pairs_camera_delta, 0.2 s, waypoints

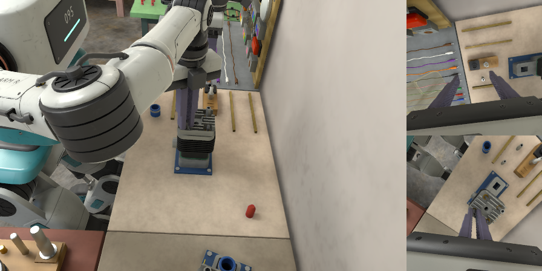R -41 -33 715, -8 71 70, 87 -30 40, 10. L 19 -234 953, -8 70 71, -2 71 -71, 86. Base. Camera 644, 8 -71 -70

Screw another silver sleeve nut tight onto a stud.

R: position x=+0 y=-1 z=+1 rotation rx=-1.7 ry=+17.4 rz=+17.2 grip=-10 | L: position x=+0 y=+0 z=+0 | base forward=+0 left=+0 turn_left=+0.0
